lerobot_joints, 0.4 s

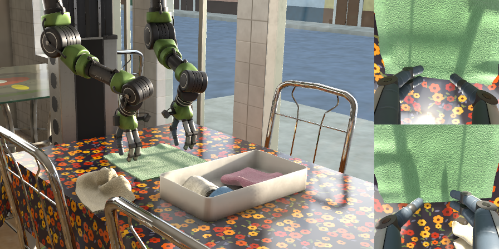R joints -22 5 70 14 -113 22, 373 -74 827, 0 0 -100, 100 3 0, 51, tips 0 -35 145, 12 34 146, -12 33 146. L joints -11 -3 79 8 -111 13, 367 150 825, 7 -1 -100, -100 -2 -7, 52, tips 0 35 145, 12 -33 147, -12 -34 147. Torso joints 804. Base. Camera 1882 -880 1391, -79 55 -26, 57 82 2
{"right_j1.pos": -22.3, "right_j2.pos": 5.1, "right_j3.pos": 69.9, "right_j4.pos": 14.4, "right_j5.pos": -112.6, "right_j6.pos": 21.8, "right_grip.pos": 41, "right_thumb_x.pos": 0.0, "right_thumb_y.pos": -34.7, "right_thumb_z.pos": 145.2, "right_index_x.pos": 11.5, "right_index_y.pos": 33.9, "right_index_z.pos": 146.2, "right_middle_x.pos": -11.5, "right_middle_y.pos": 33.2, "right_middle_z.pos": 146.1, "left_j1.pos": -11.2, "left_j2.pos": -2.5, "left_j3.pos": 79.2, "left_j4.pos": 8.3, "left_j5.pos": -111.4, "left_j6.pos": 12.9, "left_grip.pos": 41, "left_thumb_x.pos": 0.0, "left_thumb_y.pos": 35.1, "left_thumb_z.pos": 145.4, "left_index_x.pos": 11.5, "left_index_y.pos": -33.5, "left_index_z.pos": 146.7, "left_middle_x.pos": -11.5, "left_middle_y.pos": -33.9, "left_middle_z.pos": 146.5, "t1.pos": 803.7, "forward.pos": 0.0, "left.pos": 0.0, "turn_left.pos": 0.0}

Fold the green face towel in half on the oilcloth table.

{"right_j1.pos": -22.3, "right_j2.pos": 6.0, "right_j3.pos": 66.4, "right_j4.pos": 14.1, "right_j5.pos": -110.0, "right_j6.pos": 21.1, "right_grip.pos": 41, "right_thumb_x.pos": 0.0, "right_thumb_y.pos": -35.6, "right_thumb_z.pos": 145.4, "right_index_x.pos": 11.5, "right_index_y.pos": 34.3, "right_index_z.pos": 146.3, "right_middle_x.pos": -11.5, "right_middle_y.pos": 33.5, "right_middle_z.pos": 146.2, "left_j1.pos": -11.2, "left_j2.pos": 0.2, "left_j3.pos": 73.6, "left_j4.pos": 8.2, "left_j5.pos": -110.9, "left_j6.pos": 12.2, "left_grip.pos": 41, "left_thumb_x.pos": 0.0, "left_thumb_y.pos": 34.7, "left_thumb_z.pos": 145.7, "left_index_x.pos": 11.5, "left_index_y.pos": -34.2, "left_index_z.pos": 147.1, "left_middle_x.pos": -11.5, "left_middle_y.pos": -33.5, "left_middle_z.pos": 147.2, "t1.pos": 803.7, "forward.pos": 0.1, "left.pos": 0.0, "turn_left.pos": 0.0}
